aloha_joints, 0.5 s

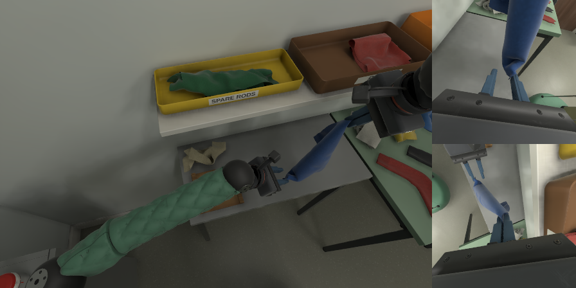R joints 106 47 -73 123 94 -103 -15, 636 -149 371, 35 0 -94, 94 2 35, 2. L joints 73 45 -75 125 87 -47 -12, 630 -40 117, 9 -79 -61, -100 -7 -5, 30. Torso joints 504. Base. Camera 417 211 748, 52 -9 -85, -21 -98 -3
[1.266, 0.784, -1.316, 2.180, 1.522, -0.814, -0.212, 0.28, 1.845, 0.816, -1.281, 2.145, 1.643, -1.791, -0.266, 0.02, 0.504, 0.000, 0.000, 0.000]

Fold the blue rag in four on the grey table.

[1.233, 0.849, -1.267, 2.195, 1.607, -0.766, -0.304, 0.31, 1.845, 0.817, -1.280, 2.145, 1.642, -1.790, -0.266, 0.00, 0.504, 0.000, 0.000, 0.000]
